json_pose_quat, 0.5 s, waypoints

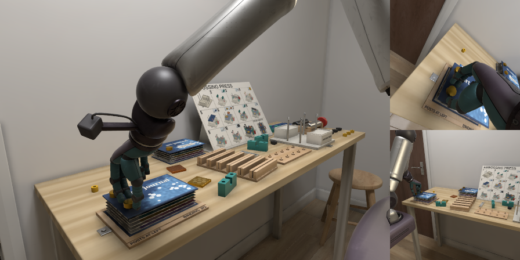R 499 218 68, -1 -1 -100, 100 -4 -1, 31, tips 15 24 124, 24 70 125, 6 70 125, -10 39 63, -22 39 58. Base. Camera 83 433 298, 71 -67 -21, -69 -72 -3
{"arm": {"position": [0.499, 0.218, 0.068], "rotation": [0.000, -0.719, -0.695, 0.007], "gripper": 0.031, "thumb": [0.015, 0.024, 0.124], "index": [0.024, 0.070, 0.125], "middle": [0.006, 0.070, 0.125], "ring": [-0.010, 0.039, 0.063], "little": [-0.022, 0.039, 0.058]}, "base": [0.000, 0.000, 0.000]}

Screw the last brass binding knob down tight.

{"arm": {"position": [0.499, 0.218, 0.069], "rotation": [0.001, -0.348, -0.938, 0.001], "middle": [0.007, 0.070, 0.125], "ring": [-0.010, 0.040, 0.066], "little": [-0.021, 0.039, 0.059]}, "base": [0.000, 0.000, -0.001]}
